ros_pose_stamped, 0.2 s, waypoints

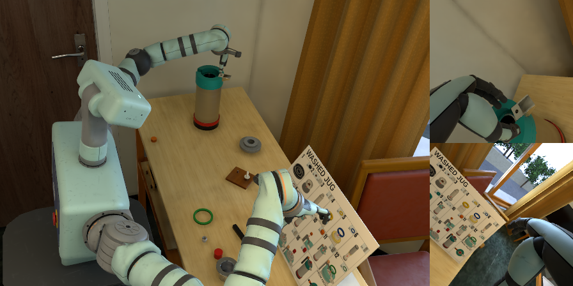R 494 -288 395, 0 0 -100, 100 0 0, 81, tips 13 -26 94, 18 105 94, 3 106 95. L 590 546 309, 0 1 -100, -48 -88 0, 37, tips 13 -15 104, 18 -64 106, 3 -64 106. Base. Camera 17 -883 1290, 28 69 -67, 95 -31 7
right_pose: {position: {x: 0.4943, y: -0.2877, z: 0.3953}, orientation: {x: -0.706, y: -0.708, z: -0.002, w: 0.001}}
right_gripper: {position: 0.0806}
right_thumb: {thumb_x: 0.0127, thumb_y: -0.0264, thumb_z: 0.0938}
right_index: {index_x: 0.0180, index_y: 0.1053, index_z: 0.0940}
right_middle: {middle_x: 0.0035, middle_y: 0.1057, middle_z: 0.0948}
left_pose: {position: {x: 0.5897, y: 0.5465, z: 0.3094}, orientation: {x: -0.968, y: 0.249, z: 0.003, w: 0.003}}
left_gripper: {position: 0.0370}
left_thumb: {thumb_x: 0.0127, thumb_y: -0.0146, thumb_z: 0.1045}
left_index: {index_x: 0.0181, index_y: -0.0644, index_z: 0.1058}
left_middle: {middle_x: 0.0031, middle_y: -0.0641, middle_z: 0.1056}
base: {forward: 0.0000, left: 0.0000, turn_left: 0.000}

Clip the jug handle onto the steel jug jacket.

right_pose: {position: {x: 0.4940, y: -0.2878, z: 0.3952}, orientation: {x: -0.706, y: -0.708, z: -0.002, w: 0.002}}
right_thumb: {thumb_x: 0.0128, thumb_y: -0.0266, thumb_z: 0.0937}
right_index: {index_x: 0.0180, index_y: 0.1057, index_z: 0.0939}
right_middle: {middle_x: 0.0034, middle_y: 0.1063, middle_z: 0.0953}
left_pose: {position: {x: 0.5894, y: 0.5464, z: 0.3093}, orientation: {x: -0.968, y: 0.249, z: 0.004, w: 0.004}}
left_gripper: {position: 0.0418}
left_thumb: {thumb_x: 0.0127, thumb_y: -0.0046, thumb_z: 0.1054}
left_index: {index_x: 0.0161, index_y: -0.0754, index_z: 0.1068}
left_middle: {middle_x: 0.0041, middle_y: -0.0471, middle_z: 0.0946}
base: {forward: 0.0000, left: -0.0001, turn_left: 0.000}
